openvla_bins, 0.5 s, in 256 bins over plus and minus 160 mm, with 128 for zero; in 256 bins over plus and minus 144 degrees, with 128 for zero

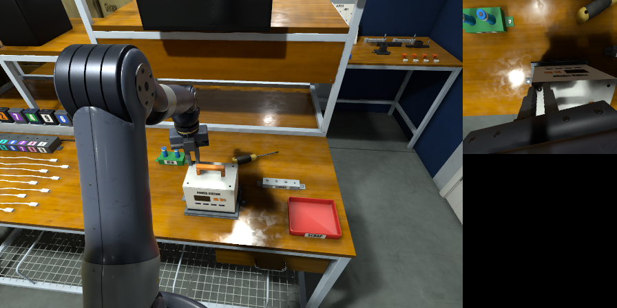R -121 21 803, 3 74 67, 99 -11 8, 15. Base. Camera 710, -3 -73 -68

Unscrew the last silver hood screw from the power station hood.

128 130 129 128 128 128 0 128 128 128
